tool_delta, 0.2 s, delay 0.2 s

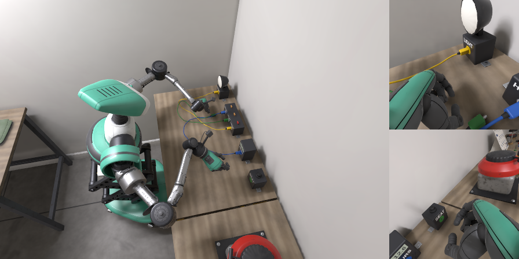R 154 1011 523, 63 70 32, 45 0 -89, 7, tips 18 31 106, 18 63 108, 6 44 74, -10 40 66, -22 39 60. L 92 1161 1003, 43 90 6, 14 0 -99, 7, tips 17 -30 106, 18 -61 107, 6 -44 74, -10 -41 65, -22 -39 59. Base. Camera 1185, 0 81 58, 100 0 0

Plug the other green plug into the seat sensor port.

R500501501500500500501t500500500i500500500m500500500r500500500l500499499 L510527509512500476505t500502500i499496500m500500501r500500501l500500500 B500500500
